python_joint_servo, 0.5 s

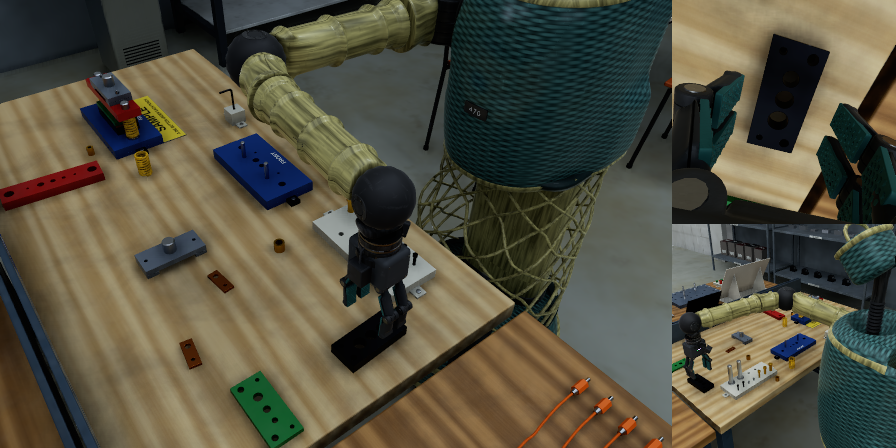R joints 93 7 91 87 -87 -92 -99, 710 213 905, 0 0 -100, 2 100 0, 72. Torso joints 544. Base. Camera 1162 624 1632, -50 -56 -67, -75 66 1
arm.servo_j([1.625, 0.129, 1.590, 1.524, -1.522, -1.601, -1.729])
arm.gripper.move(0.072)
torso.move(0.544)
base.move(0.000, 0.000, 0.000)

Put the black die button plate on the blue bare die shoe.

arm.servo_j([1.572, 0.125, 1.563, 1.511, -1.573, -1.565, -1.738])
